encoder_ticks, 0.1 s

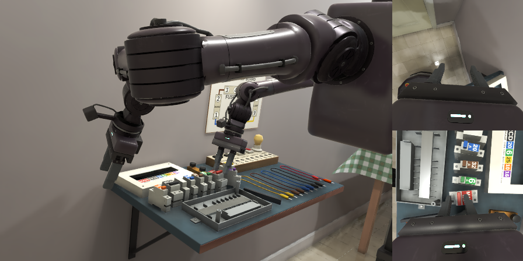R joints 79 31 -101 83 -59 7 -140, 504 -65 79, -5 34 -94, 98 19 1, 30. L joints 26 79 -33 114 -75 -27 5, 447 405 156, 30 14 -94, 90 -36 23, 63. Torso joints 793. Base. Camera -228 790 458, 70 -68 -22, -67 -73 12
2942,2404,903,2991,1382,2131,459,30,2343,2947,1676,3343,1190,1739,2099,63,793,0,0,2048

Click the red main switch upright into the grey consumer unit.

2959,2405,912,2999,1361,2141,471,63,2341,2950,1677,3344,1193,1740,2099,63,793,0,0,2048
